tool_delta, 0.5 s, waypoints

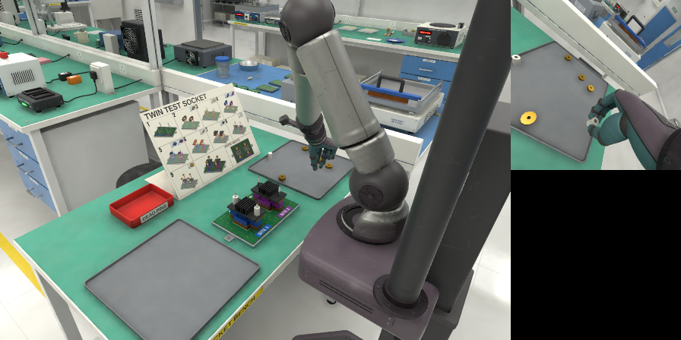R 215 587 980, 0 100 1, 62 -1 79, 8, tips 15 35 124, 24 58 125, 6 58 125, -10 42 56, -22 41 51. Base. Camera 680, 1 53 85, 100 -1 0

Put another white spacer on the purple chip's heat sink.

R511381454497500500492t502512496i499494498m500494497r499501499l500500500
